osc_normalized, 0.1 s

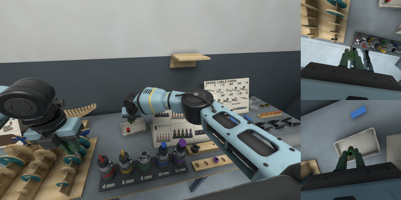R 591 27 101, 27 12 -96, 1 -99 -12, 23. L 331 212 274, 1 1 -100, -2 -100 -1, 15. Base. Head -10 36. Camera 105 -16 605, 80 -15 -58, -18 -98 0

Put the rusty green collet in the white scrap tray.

[0.013, 0.005, -0.006, 0.000, 0.000, 0.000, 1.00, 0.000, 0.000, 0.000, 0.000, 0.000, 0.000, 1.00, 0.000, 0.000, 0.000, 0.000, 0.000]
